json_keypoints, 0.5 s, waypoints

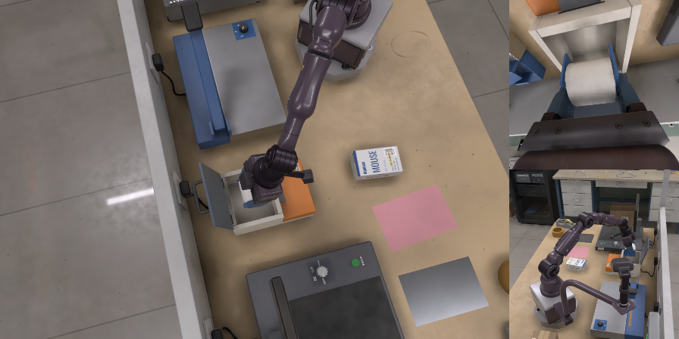R 561 36 985, 23 -23 -94, 71 71 0, 64. Camera 747 158 1879, -25 -15 -96, -50 86 -1
{"arm": {"points": [533.5, 63.6, 1098.5, 531.9, 6.0, 985.2, 591.0, 65.1, 985.1]}}

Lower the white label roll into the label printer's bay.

{"arm": {"points": [539.0, 54.8, 1034.4, 541.0, 0.9, 921.1, 593.5, 52.5, 921.4]}}
